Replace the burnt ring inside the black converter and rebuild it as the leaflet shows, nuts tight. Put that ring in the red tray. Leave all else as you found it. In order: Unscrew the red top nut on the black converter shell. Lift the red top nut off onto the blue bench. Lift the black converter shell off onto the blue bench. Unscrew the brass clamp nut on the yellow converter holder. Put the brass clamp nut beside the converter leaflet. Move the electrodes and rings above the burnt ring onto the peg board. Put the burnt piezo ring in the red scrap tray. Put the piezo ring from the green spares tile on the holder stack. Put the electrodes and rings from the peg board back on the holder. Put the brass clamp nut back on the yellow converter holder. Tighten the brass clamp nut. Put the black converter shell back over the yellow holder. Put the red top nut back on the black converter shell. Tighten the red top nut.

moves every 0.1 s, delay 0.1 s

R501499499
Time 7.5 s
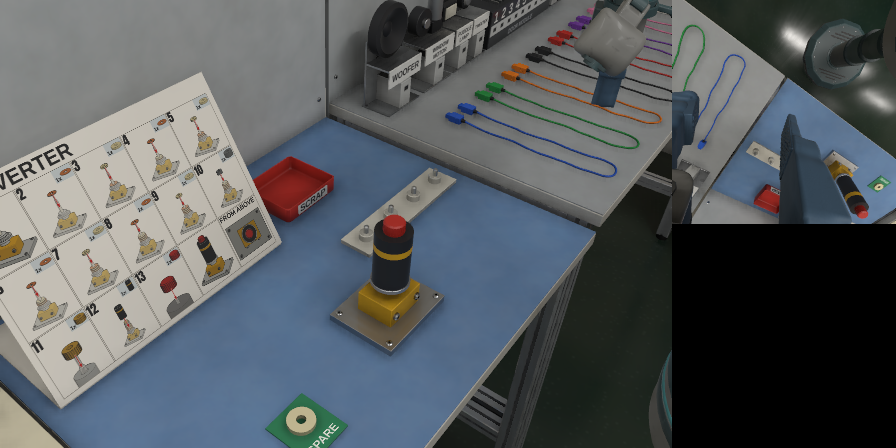C539 R597625474500600500465500406090e614487415

R501493498
R501485498
R501476498
R500470499
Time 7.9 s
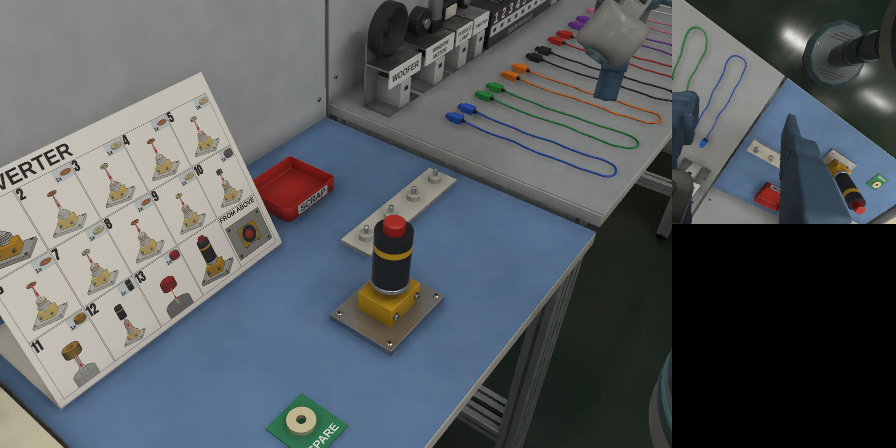C539 R597620473500600500465499406090e615485412

R500472499
R501478498
R501486499
R501493499
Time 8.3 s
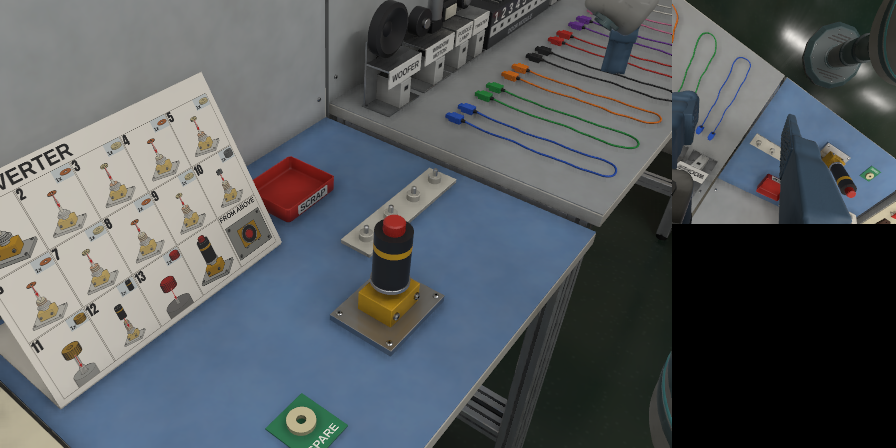C539 R597611473500600500465499406090e617482406

hold
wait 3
R501498497
hold
hold
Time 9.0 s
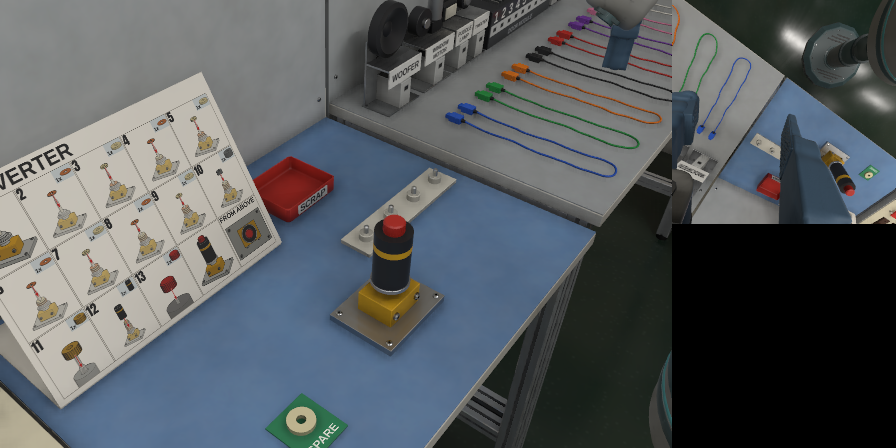C539 R597610473500600499465499406090e617481405

hold
B503499500
B513496500
R500499499 B523492500
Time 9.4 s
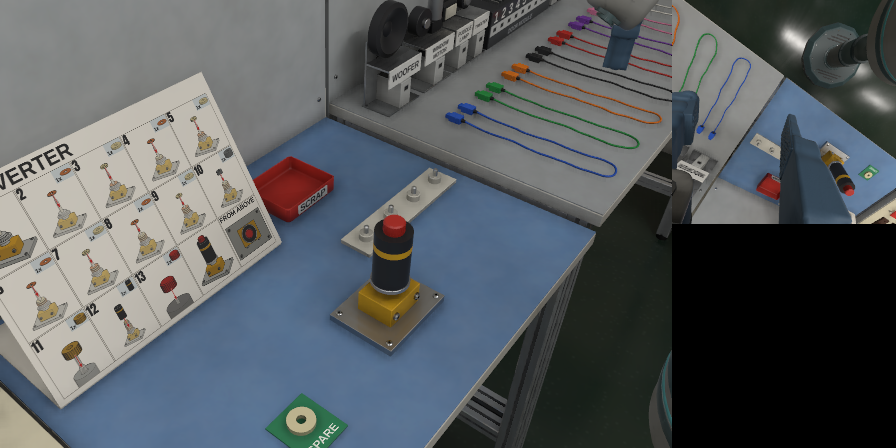C539 R596610473500600500465499406090e615481407

B525491500
B517494500
hold
hold
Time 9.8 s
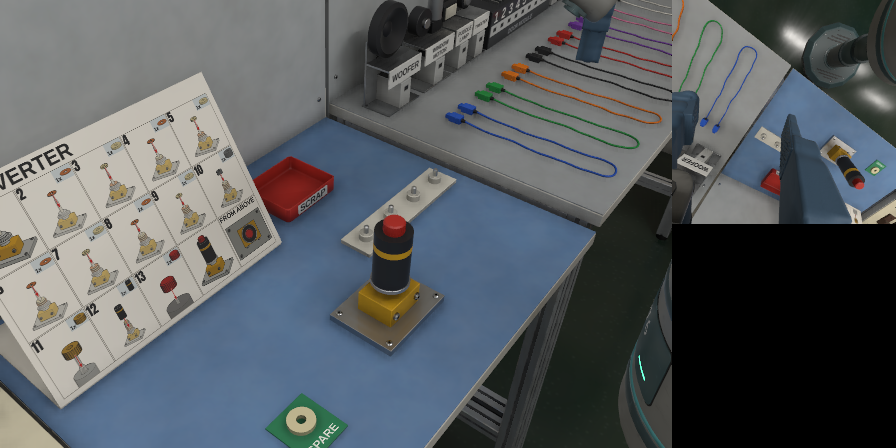C539 R588611480500600499465499406090e609481412

hold
hold
hold
hold
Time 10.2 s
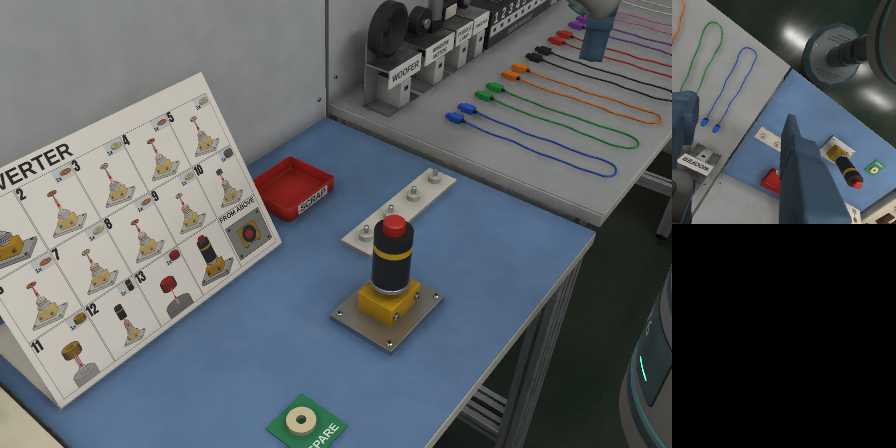C539 R589610479500600499465499406090e609481412

hold
R499499497500502500460
R489500491500513500460
R476500482500526500460
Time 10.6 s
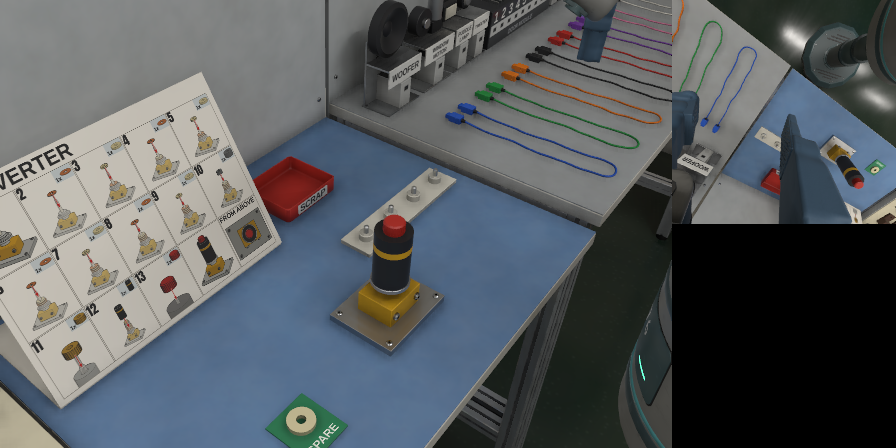C539 R588610479500600499462499408086e609481411

R464501473501539500468
R456503467501548501500
R453505466500552501500
R453506466500553501500
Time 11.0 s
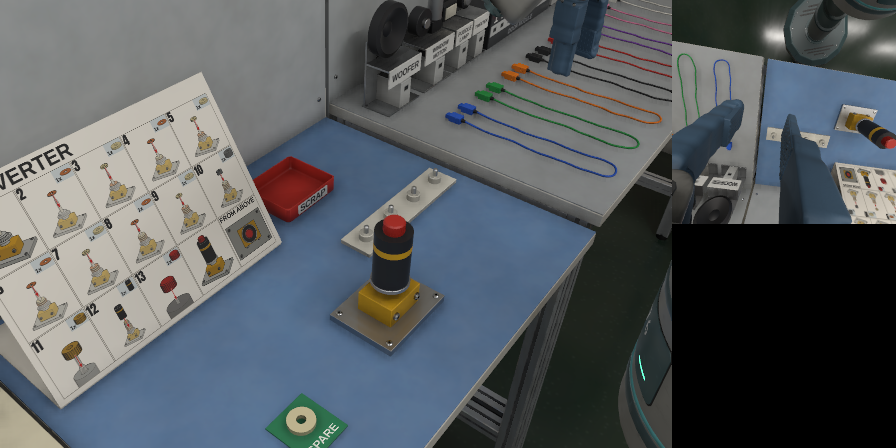C539 R572612467500600500415500447044e602480406

R453508466500553501500
R454509465500553502500
R454510465500553502500
R454512465500553501500
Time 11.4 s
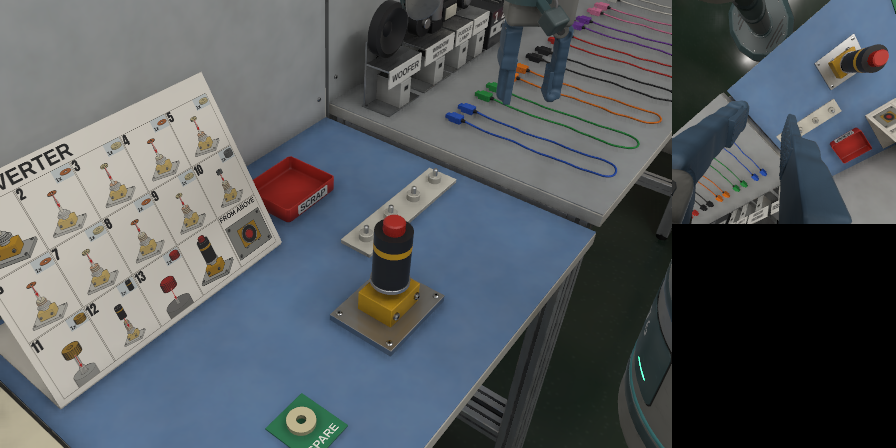C539 R551616453500600500403500525044e592482403

R454514466500553501500
R454516467500553501500
R455519467500554502500
R456524467500555501500
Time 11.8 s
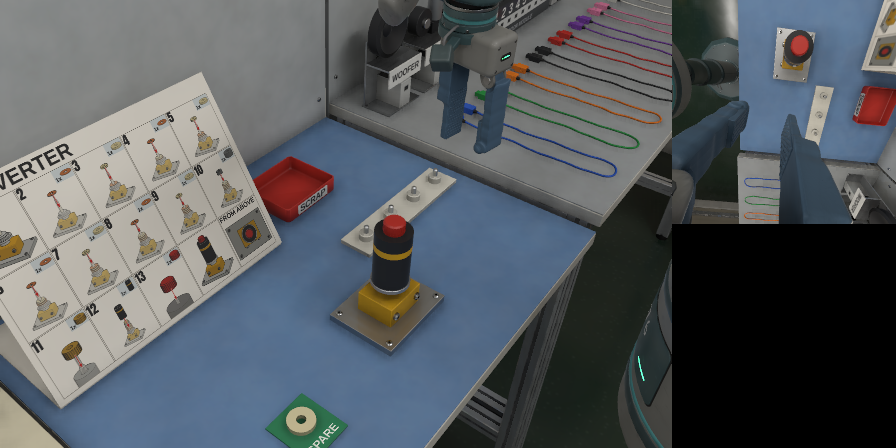C539 R531623439501600500451500587044e579486401

R462528472500550501500
R474530481500541501500
R487524490500528501500
R496512496500513501500
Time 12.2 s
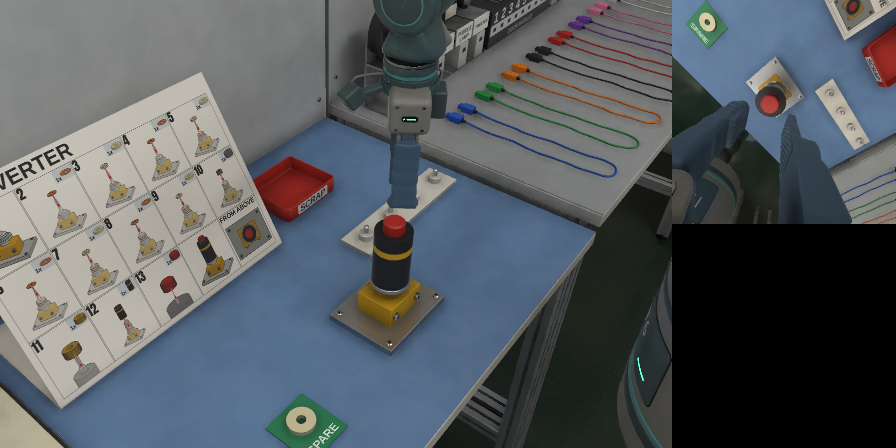C539 R517635429501600500518499598044e566494401

R500503499
R501501499
hold
hold
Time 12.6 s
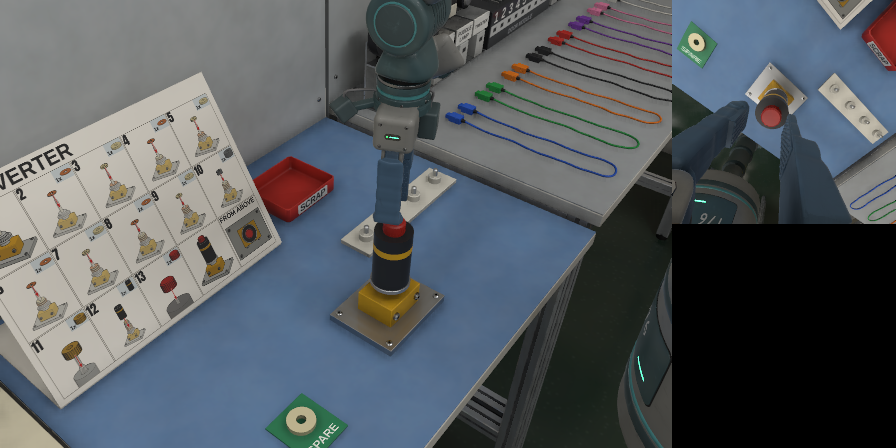C539 R517637428500600500524500597044e565495401

R501499500
hold
hold
hold
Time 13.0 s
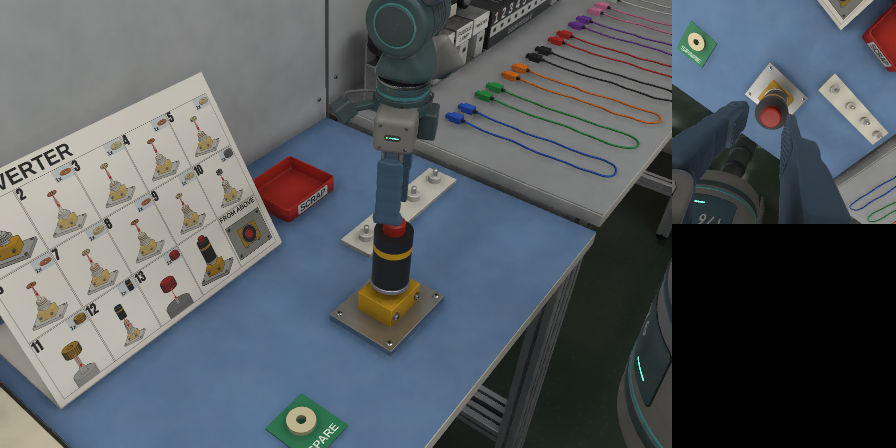C539 R517637428500600500524500597044e565495401

hold
R501499500
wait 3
R503507498
R506516498
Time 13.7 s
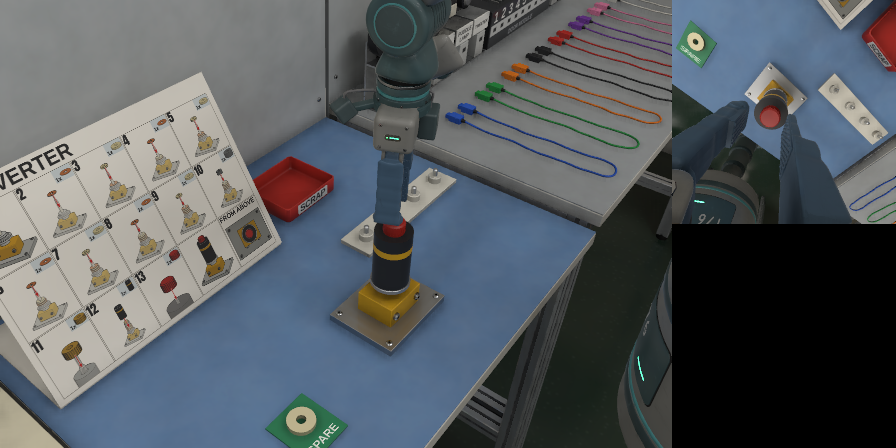C539 R517639429500600500524500597044e565495402

R505520498499500500500
R502517499
R500510498
R500503496501500501474
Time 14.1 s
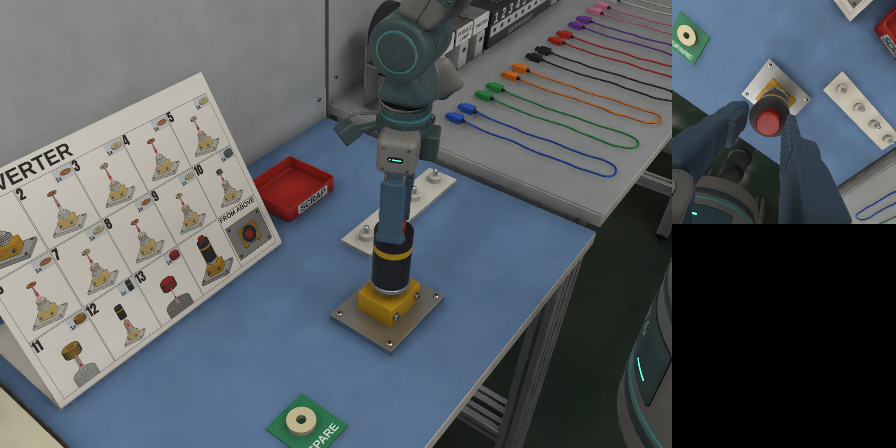C539 R518646428500600499524500597044e561499404

R501499496
R501499497500500500500
hold
hold
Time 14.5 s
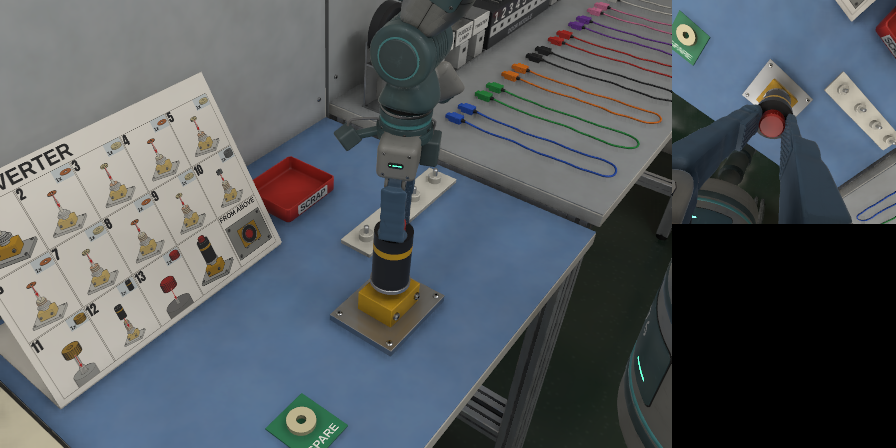C539 R518646427500600501524499597029e561499404

hold
R500499500499496500500
R497499500499476500500
R494499500499454500500
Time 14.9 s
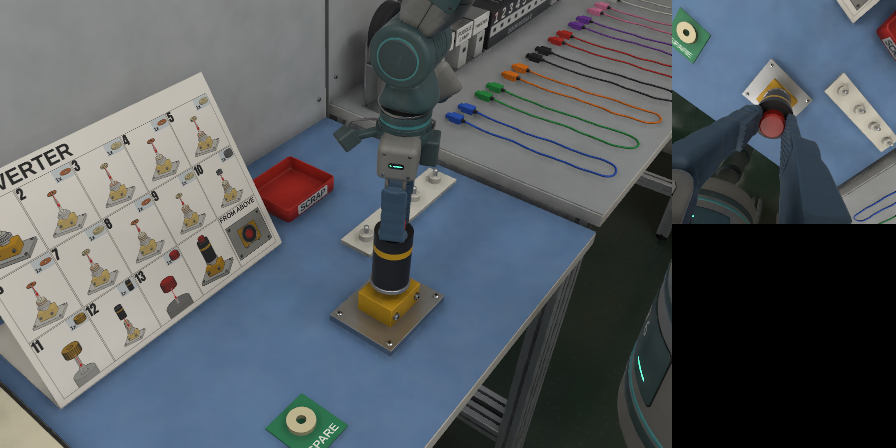C539 R518646427500600501509499600029e560499404

R493499499499443500500
R493499497499441500500
R494499495499441500500
R495499494499442500500
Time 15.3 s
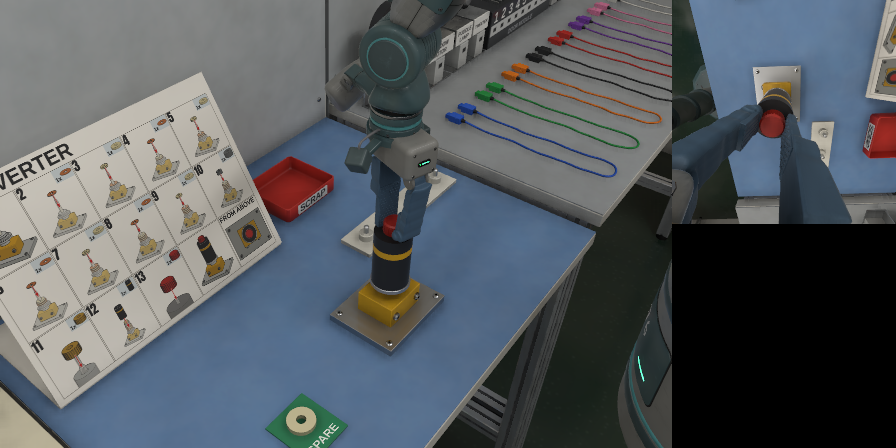C539 R515646426500600501429500571029e559500403

R497499493499442500500
R498499492499442500500
R500499492499442500500
R502499492500442499500
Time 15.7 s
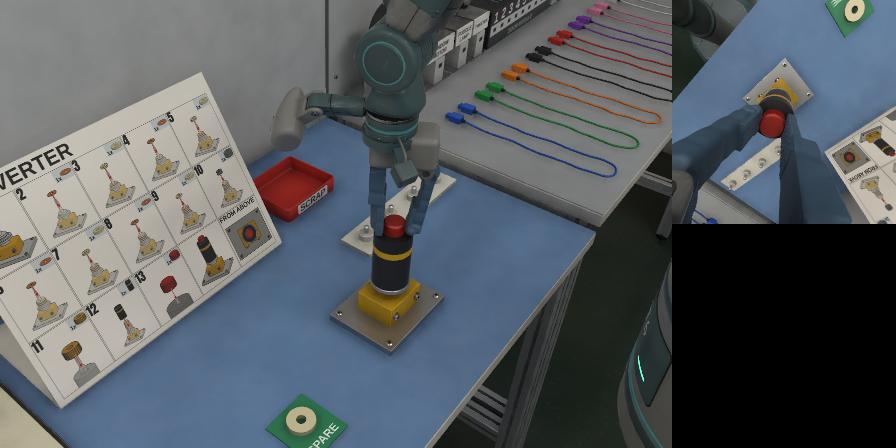C539 R513646424499600500400499490028e559500401

R504499492500442499500
R505499493500442499500
R507499494500442499500
R508499495500442499500
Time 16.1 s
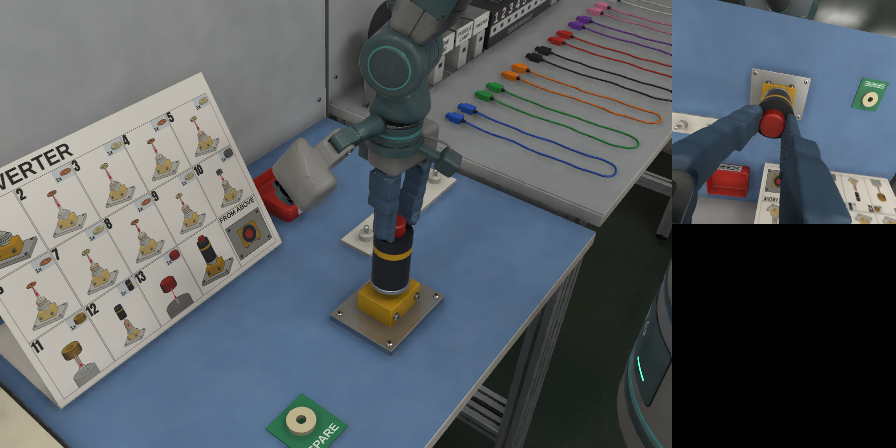C539 R515646421499600500444499417028e559499400

R509499497501441499500
R509499499501441499500
R509499501501442499500
R509499502502442499500
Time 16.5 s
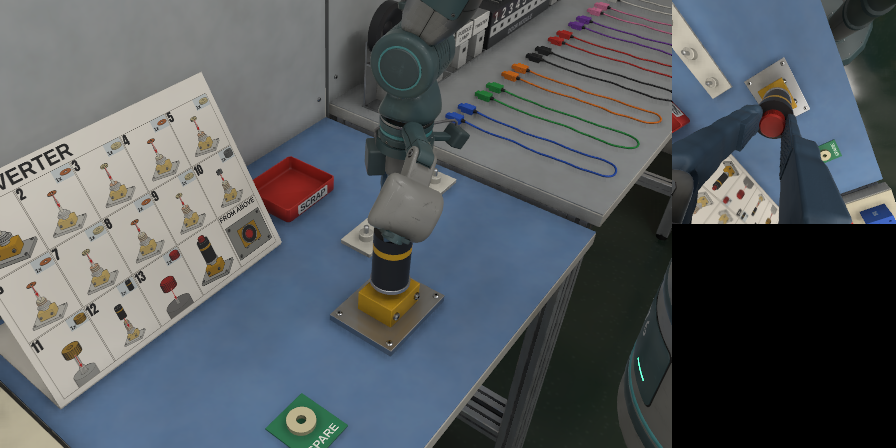C539 R518646420499600499530499405028e561498400

R508499504502442499500
R507499505502442499500
R505499507502442500500
R504499507502442500500
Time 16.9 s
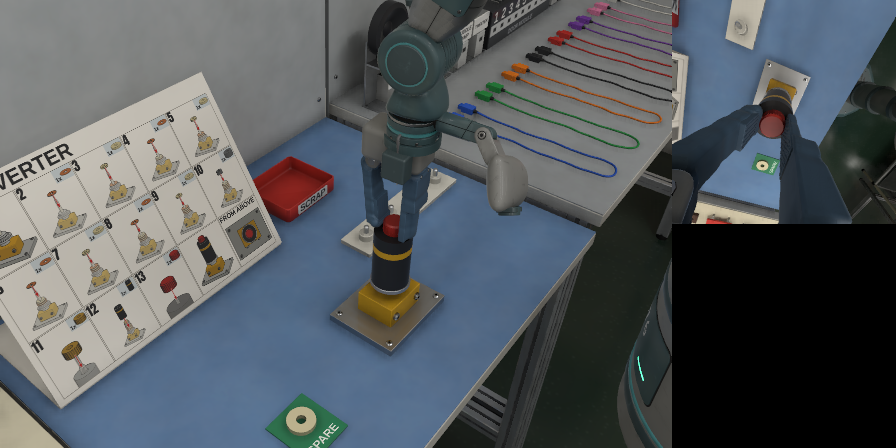C539 R520646422500600498593500463028e562498402

R502499508502442500500
R500499508502442501500
R499499508502442501500
R498499507502446501500
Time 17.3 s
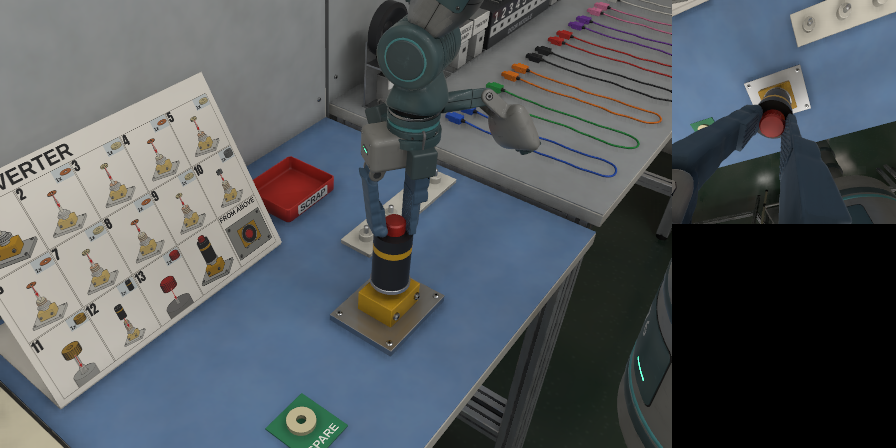C539 R520646425501600499588500548029e562498403

R498499504501467501500
R500499502501489501500
hold
hold
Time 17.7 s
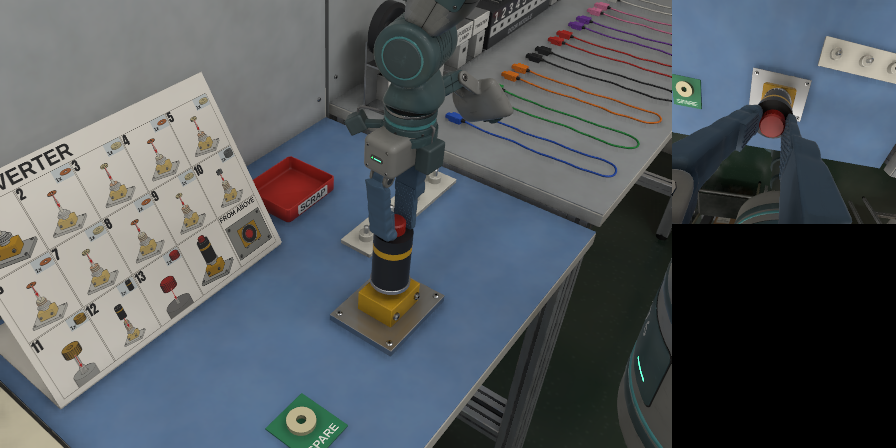C539 R520646426500600500569500572028e561498403

R501499501500500501515
hold
hold
hold
hold
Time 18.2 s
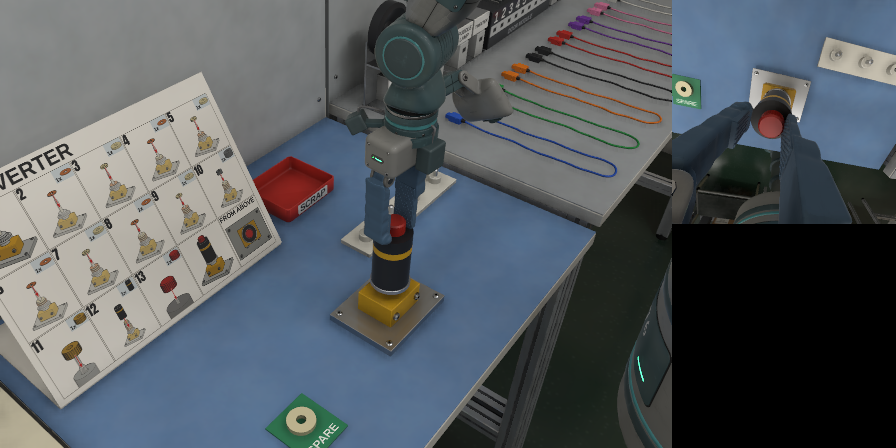C539 R520646427500600500569500572044e562498404

hold
R502499497500514500500
R505498495500537500500
R506498493500553500500
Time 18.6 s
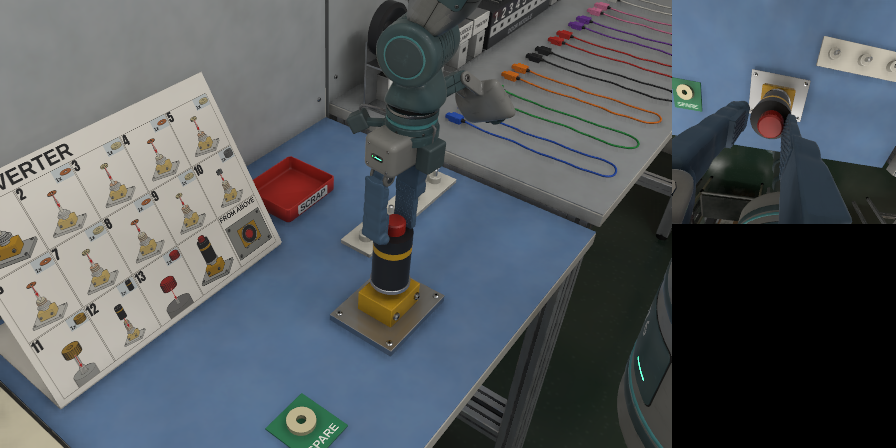C539 R520646426500600500580500560044e562498403

R504498492500558500500
R501499491500558500500
R500499491500558500500
R498499491499559500500
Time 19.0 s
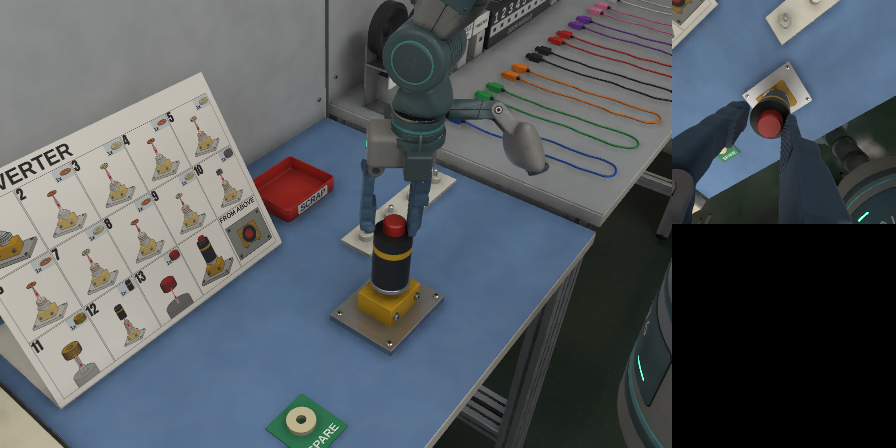C539 R521646423500600500598500478044e562497401

R496498492499558501500
R494499493499558501500
R493499495499558500500
R492499497500558500500
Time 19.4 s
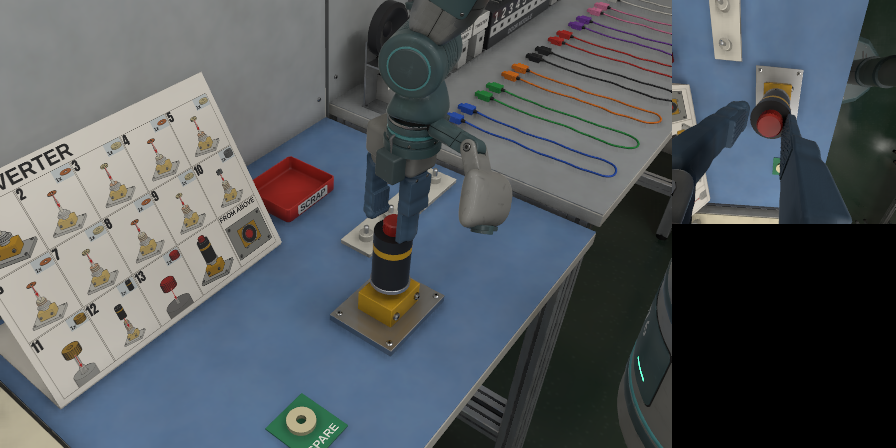C539 R519646420500600500544500410044e561498400

R492499498500558500500
R493499500500558501500
R493499503500559501500
R494498504500559501500
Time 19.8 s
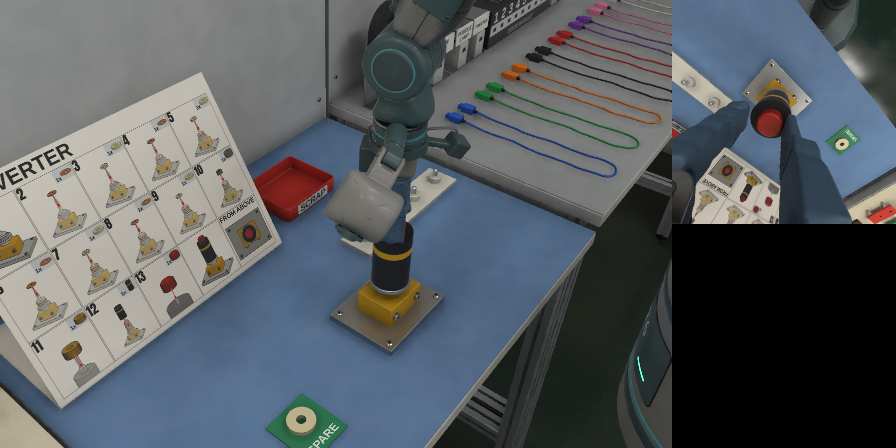C539 R515646420500600500459500409044e559499399

R495498506500558501500
R497499507500558501500
R498499508500558501500
R499499508500558501500
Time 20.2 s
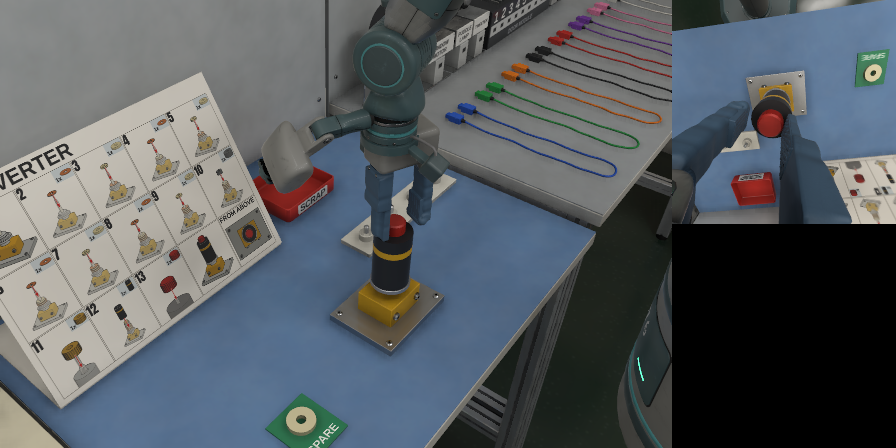C539 R513646423500600500403500475044e559500401

R502499508500558500500
R504499507500558500500
R505498507501558500500
R507498506501558500500
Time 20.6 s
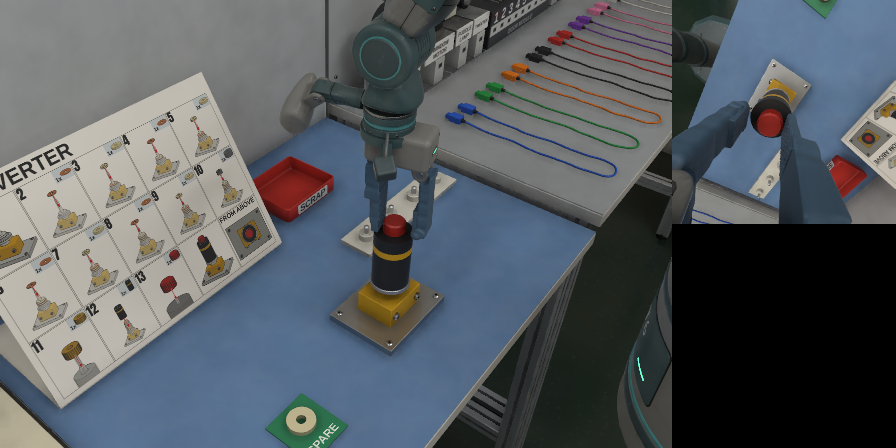C539 R514646426500600499419500559044e559500403

R509499504500558500500
R509499501500558500500
R509499499500558500500
R507499497500544500474
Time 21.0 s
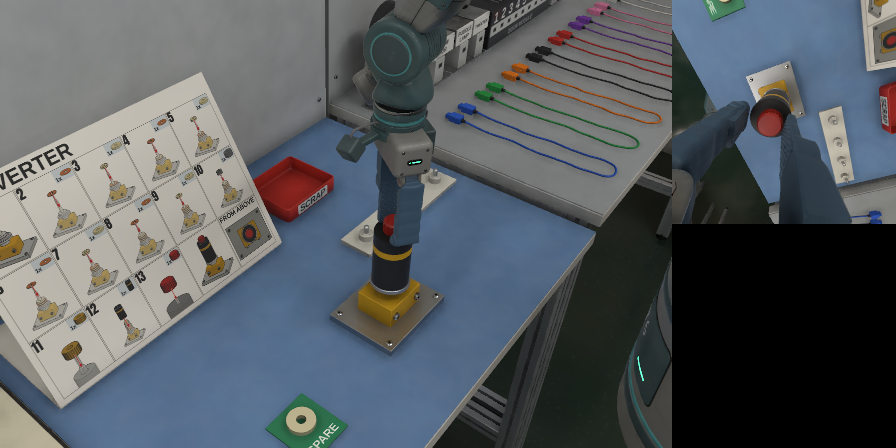C539 R517646428499600500495500600044e561499404

R504499498500521499500
hold
R500499499
hold
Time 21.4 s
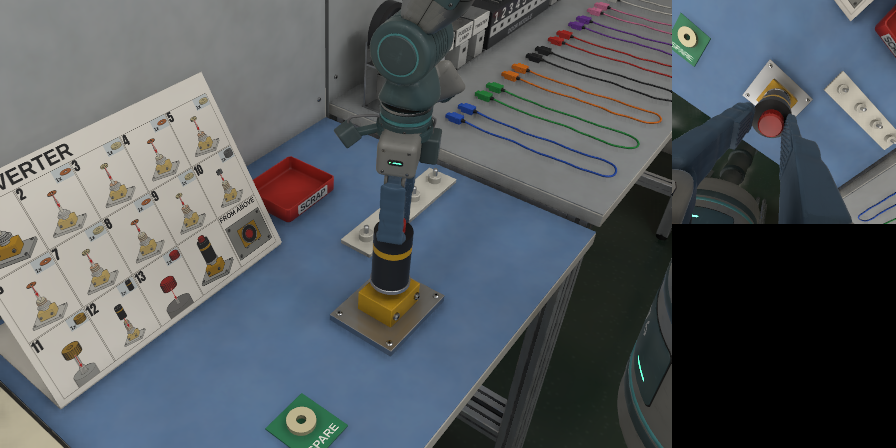C539 R518646427500600500524500597029e561499404

hold
R499499500500487500500
R496498500500463500500
R494498499500447500500
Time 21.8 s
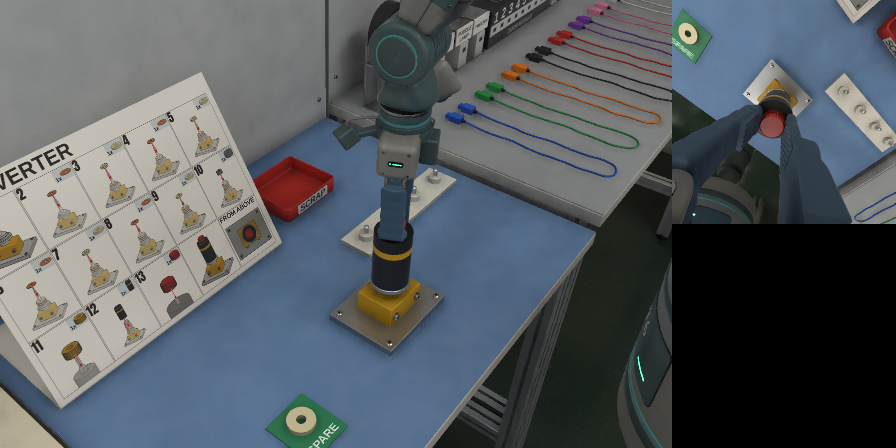C539 R517646427500600500509500600028e560499404

R494498498500442501500
R495498496500442501500
R495498495500442501500
R497498494500442500500
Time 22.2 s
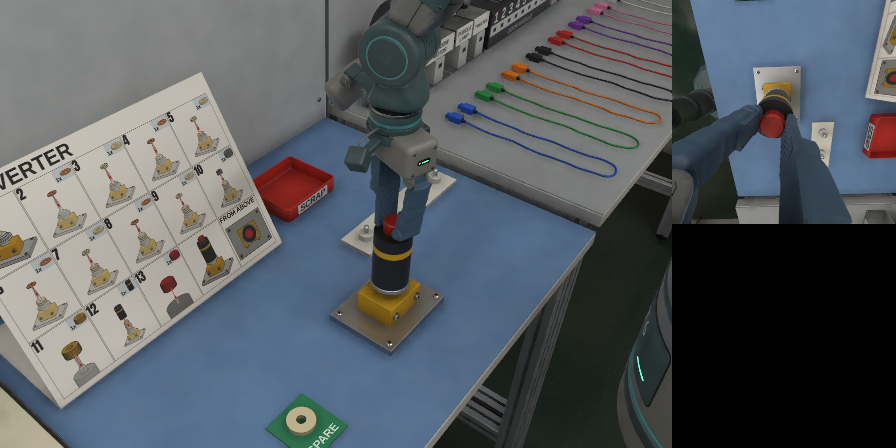C539 R515646426500600500429500571028e559500402

R498498493500442500500
R499498492499442500500
R501498492499442500500
R503498492499442500500
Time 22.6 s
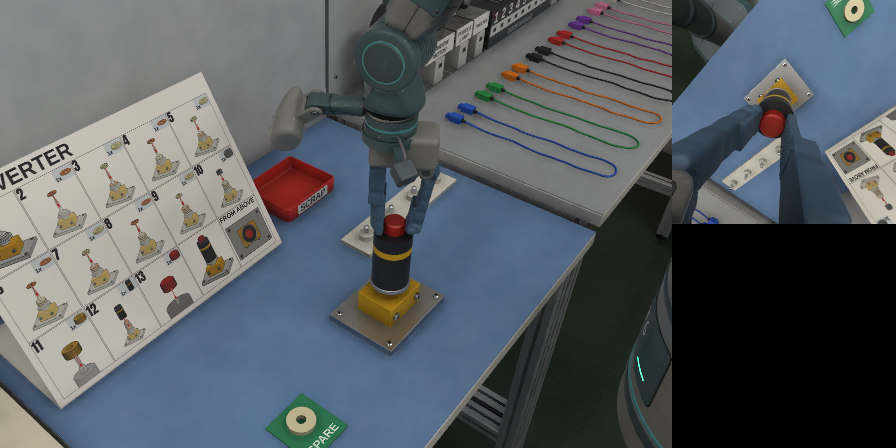C539 R513646423500600501400500490028e559499401

R504498493500442499500
R506498494500442499500
R507498495500441499500
R508499496500441499500
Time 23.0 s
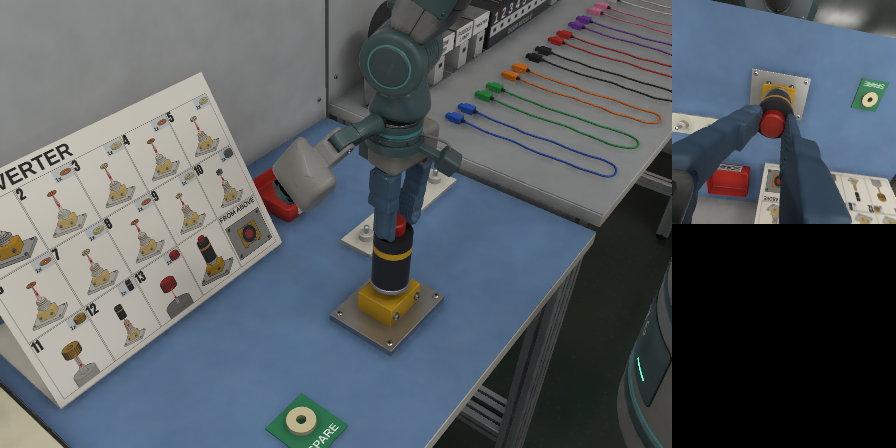C539 R515646421499600500444499417028e560498400

R508499498500442499500
R508499500501442499500
R508499501501442499500
R508499503501442499500
